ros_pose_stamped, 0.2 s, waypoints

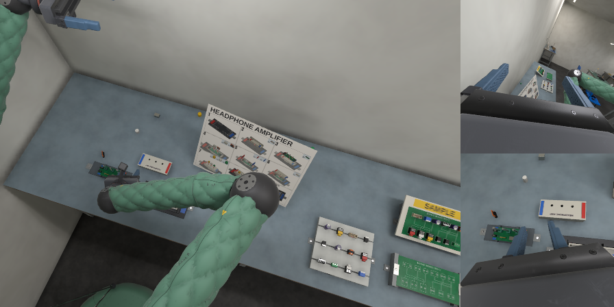R 671 9 98, 67 16 -72, 25 -97 1, 43. L 894 26 661, 15 -99 -7, -98 -16 14, 110. Camera 374 -404 1230, 39 5 -92, 26 -96 5
right_pose: {position: {x: 0.6713, y: 0.0087, z: 0.0981}, orientation: {x: -0.920, y: -0.120, z: -0.370, w: 0.041}}
right_gripper: {position: 0.0428}
left_pose: {position: {x: 0.8937, y: 0.0258, z: 0.6609}, orientation: {x: 0.588, y: -0.436, z: 0.485, w: 0.479}}
left_gripper: {position: 0.1100}

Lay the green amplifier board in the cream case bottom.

right_pose: {position: {x: 0.6753, y: 0.0273, z: 0.0978}, orientation: {x: -0.896, y: -0.230, z: -0.367, w: 0.094}}
left_pose: {position: {x: 0.8939, y: 0.0251, z: 0.6608}, orientation: {x: 0.588, y: -0.436, z: 0.485, w: 0.479}}
